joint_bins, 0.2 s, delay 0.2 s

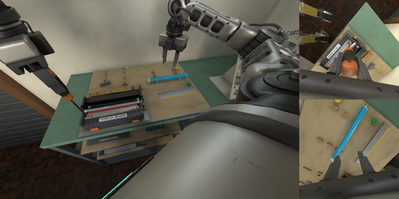R joints 68 74 -54 102 -93 106 -84, 401 -403 148, 0 0 -100, -94 -34 0, 45. L joints 114 19 -94 94 -67 93 -12, 411 31 235, 1 0 -100, 100 7 1, 33. Torso joints 391. Base. Head -38 51. Camera 100 -46 418, 50 -38 -78, -61 -79 0

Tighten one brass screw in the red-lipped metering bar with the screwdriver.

128 128 128 128 128 128 128 105 136 126 118 127 135 121 212 1 129 128 128 128 128 128
